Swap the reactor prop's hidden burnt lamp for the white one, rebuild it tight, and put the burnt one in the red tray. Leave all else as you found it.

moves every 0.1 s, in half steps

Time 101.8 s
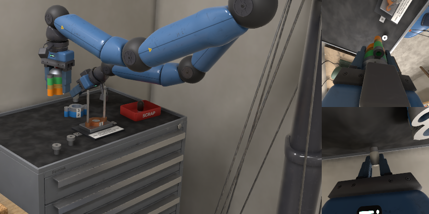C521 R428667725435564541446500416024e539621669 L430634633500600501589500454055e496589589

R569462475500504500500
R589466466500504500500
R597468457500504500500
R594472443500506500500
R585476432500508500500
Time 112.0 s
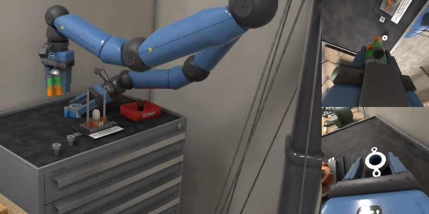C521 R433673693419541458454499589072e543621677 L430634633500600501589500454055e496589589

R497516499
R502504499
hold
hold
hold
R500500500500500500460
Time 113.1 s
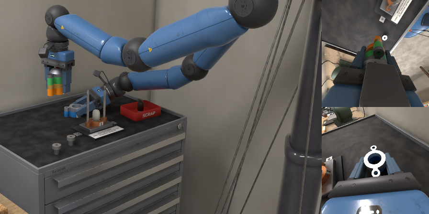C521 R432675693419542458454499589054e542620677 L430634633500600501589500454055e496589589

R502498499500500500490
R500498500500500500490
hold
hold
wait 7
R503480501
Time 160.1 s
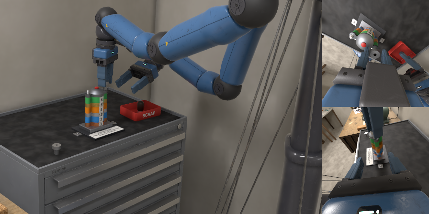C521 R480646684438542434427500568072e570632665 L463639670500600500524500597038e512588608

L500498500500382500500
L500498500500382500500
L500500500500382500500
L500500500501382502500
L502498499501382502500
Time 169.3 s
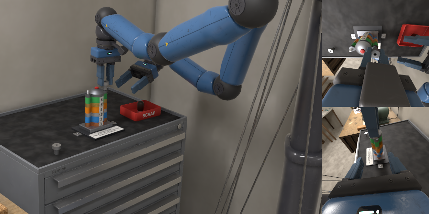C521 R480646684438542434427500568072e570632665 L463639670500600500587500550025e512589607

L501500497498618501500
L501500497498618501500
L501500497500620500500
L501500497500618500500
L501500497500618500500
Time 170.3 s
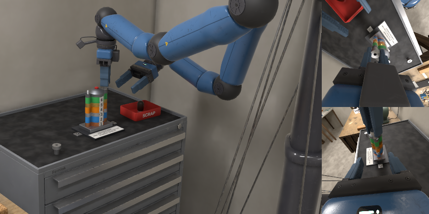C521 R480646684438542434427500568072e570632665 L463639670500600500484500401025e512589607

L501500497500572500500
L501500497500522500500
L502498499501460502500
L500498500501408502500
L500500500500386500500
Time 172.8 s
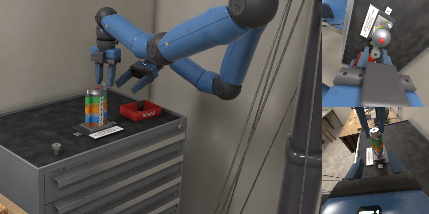C521 R480646684438542434427500568072e570632665 L463639670500600500406500534037e512589607

L500498500500390500479
L500500500501426502500
L500500500501468502500
hold
hold
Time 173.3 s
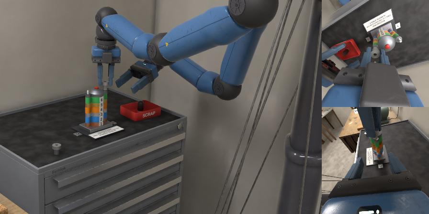C521 R480646684438542434427500568072e570632665 L463639670499600500402500479026e513589607

hold
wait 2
L502500499500550500500
L502500499500600500500
L502500499500618500500
L502500499500618500500
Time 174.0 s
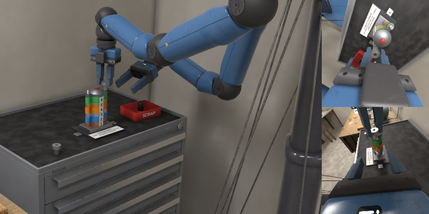C521 R480646684438542434427500568072e570632665 L463639670500600500412499547026e513589607

L502500499500618500500
L502500499498618501500
L502500499498618501500
L503500498500620500500
L503500498499620498500
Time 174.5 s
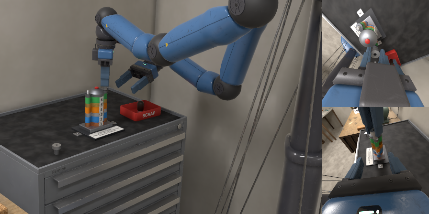C521 R480646684438542434427500568072e570632665 L463639670499600501504499600026e513589607

L503500498497618499500
L503500498498618501500
L503500498500618500500
L503500496498618501500
L503500496498618501500
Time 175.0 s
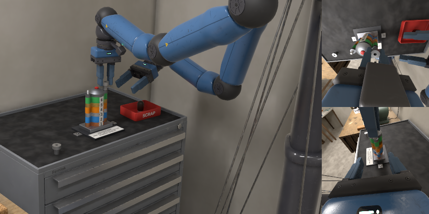C521 R480646684438542434427500568072e570632665 L463639670500600501592500540026e513589607

L503500496497618499500
L503500496498618501500
L503500496500620500500
L501500497500620500500
L501500497498618501500
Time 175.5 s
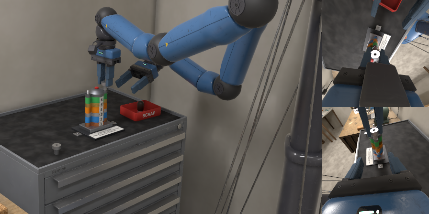C521 R480646684438542434427500568072e570632665 L463639670500600501575500434026e513589607

L501500497498618501500
L501500497500618500500
L501500497500618500500
L501500497498618501500
L501500497498610501511
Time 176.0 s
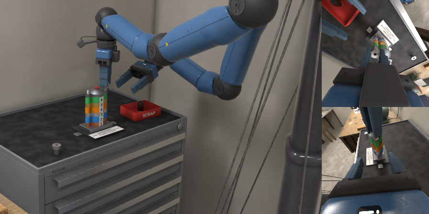C521 R480646684438542434427500568072e570632665 L464639670500600500474500403026e513589607

L501500497500574500500
L501500497500524500500
L501500497500458500500
L500498500500406500500
L500498500500386500500
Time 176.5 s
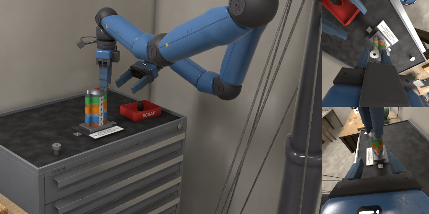C521 R480646684438542434427500568072e570632665 L463639670500600500498500400037e513589607

L500498500500382500500
L500498500500380500500
L500498500500382500500
L500500500500382500500
L500500500500382500500
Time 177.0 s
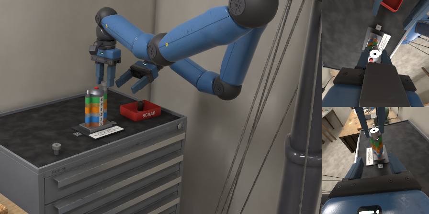C521 R480646684438542434427500568072e570632665 L463639670500600500584500445037e513589607

L500498500500382500500
L502498499500382500500
L502500499500382500500
L500500500500382500500
L500498500502382499500
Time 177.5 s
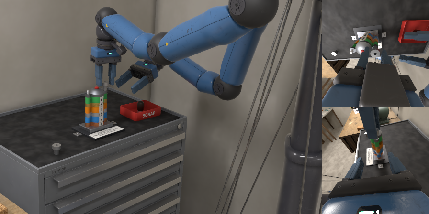C521 R480646684438542434427500568072e570632665 L463639670500600500580500561037e513589607

L500498500502380499500
L500500500500380500500
L500500500500382500500
L502500499500382500500
L502498499500382500500
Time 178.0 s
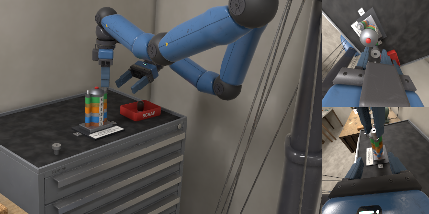C521 R480646684438542434427500568072e570632665 L464639670500600500479500598037e513589607

L500498500500382500500
L500500500500382500500
L500500500500382500500
L500498500500382500500
L500498500501380502500
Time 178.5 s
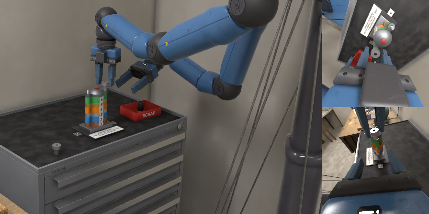C521 R480646684438542434427500568072e570632665 L463639670500600500403500524037e512588608

L500498500501388502479
L502500499500428500500
L502500499500470500500
L500500500500492500500
hold
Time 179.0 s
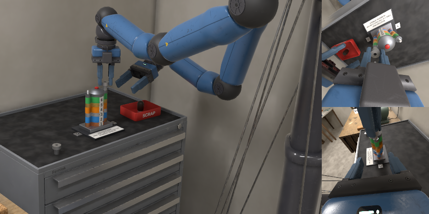C521 R480646684438542434427500568072e570632665 L463639670500600500402500479027e513589607

hold
hold
hold
L502500499500542500500
L502500499500586500500
L502500499500600500500
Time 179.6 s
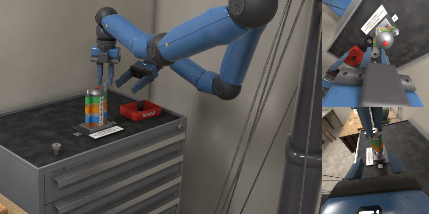C521 R480646684438542434427500568072e570632665 L463639670500600500402500520027e513589607

L502500499500602500500
L502500499500602500500
L502500499500602500500
L502500499500600500500
L502500499500600500500
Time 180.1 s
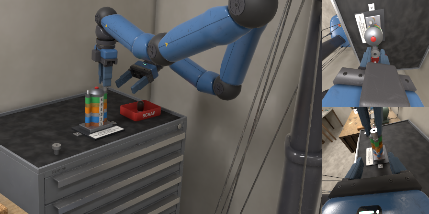C521 R480646684438542434427500568072e570632665 L463639670500600500460500591027e513589607

L503500498500602500500
L503500498500602500500
L503500498498602501500
L503500498498602501500
L503500498500602500500
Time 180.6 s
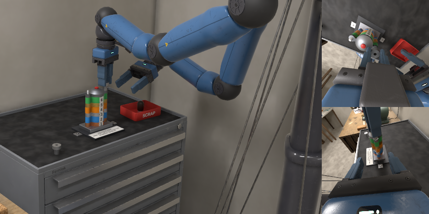C521 R480646684438542434427500568072e570632665 L463639670500600501552500585027e513589607

L503500496498602501500
L503500496498602501500
L503500496498602501500
L503500496498600501500
L503500496498600501500
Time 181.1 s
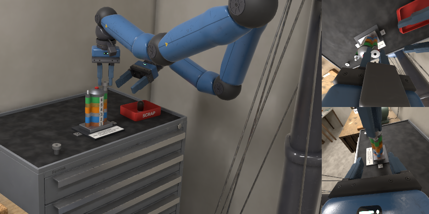C521 R480646684438542434427500568072e570632665 L463639670500600501600500506027e513589607

L503500496498602501500
L503500496498602501500
L501500497498602501500
L501500497498598501500
L501500497500574500500
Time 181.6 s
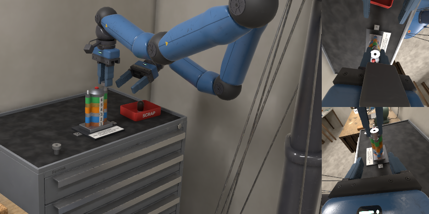C521 R480646684438542434427500568072e570632665 L464639670500600500570500429027e512588608

L501500497500548500500
L500500500500490500500
hold
L500500500500488500500
hold
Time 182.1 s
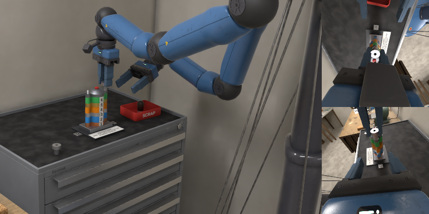C521 R480646684438542434427500568072e570632665 L463639670500600500565500424026e512588608

hold
L500498500500500500515
hold
hold
hold
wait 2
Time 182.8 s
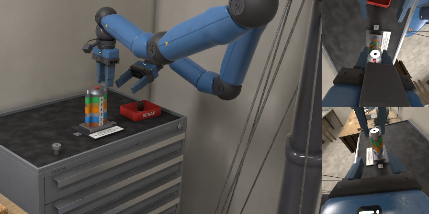C521 R480646684438542434427500568072e570632665 L463639670500600500565500424041e512588608

L501496497
L501480497
L495464496500494500500
L481460483500474500500
L464468465500450500500
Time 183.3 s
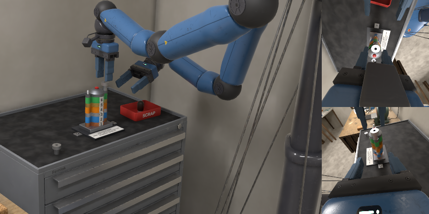C521 R480646684438542434427500568072e570632665 L463634670500600500569500427041e511587607

L454496443500432500500
L454522425500424500500
L456540417500424500500
L459548415500424500500
L465552417500428500500
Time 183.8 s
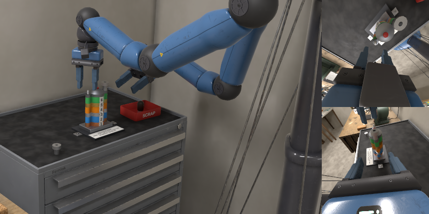C521 R480646684438542434427500568072e570632665 L449639649500600500600500492041e507596596

L468554419500430500500
L467554420500430500500
L466554418499430498500
L465556417499430498500
L467556417498430501500
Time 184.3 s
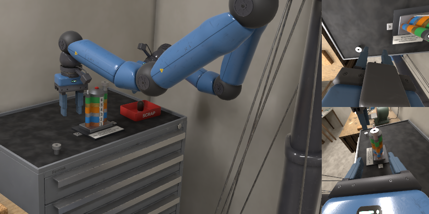C521 R480646684438542434427500568072e570632665 L440654627501600500583499556041e506605582

L468552422498434501500
L470546430500440500500
L479536445500454500500
L488522466498470501500
L494508485499486503500
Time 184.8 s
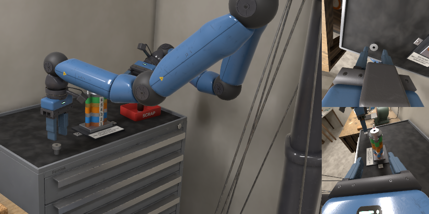C521 R480646684438542434427500568072e570632665 L433665610501600500548500588041e504609574

hold
L500500500500500500500
hold
hold
hold
hold
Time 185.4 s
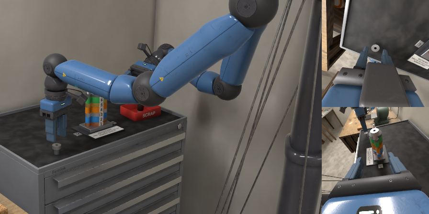C521 R480646684438542434427500568072e570632665 L433666609500600500545500589041e504609573

hold
hold
L500498500
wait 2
L500502500
L501510502
L501520502
L500530500
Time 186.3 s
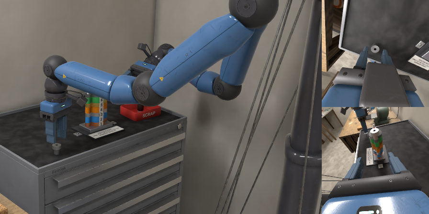C521 R480646684438542434427500568072e570632665 L433668610500600500545500589041e504609574

L500532500
L500528500
L500522500
L502512499
L500504500
